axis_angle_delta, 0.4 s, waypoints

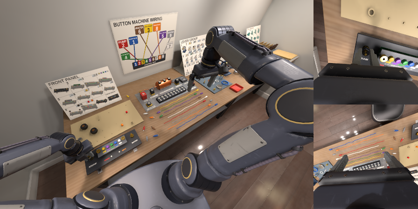R 381 -366 355, 0 0 -100, 0 100 0, 110. L 320 289 65, 0 0 -100, 41 -91 0, 22. Base. Camera 46 -24 704, 62 -20 -75, -31 -95 0

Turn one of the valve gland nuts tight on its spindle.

right position: 0.0 0.0 0.0
left position: 0.0 0.0 0.0; rotation: 0.03 0.01 -1.00 1.9; gripper: 3.3
base: 0.0 0.0 0.0
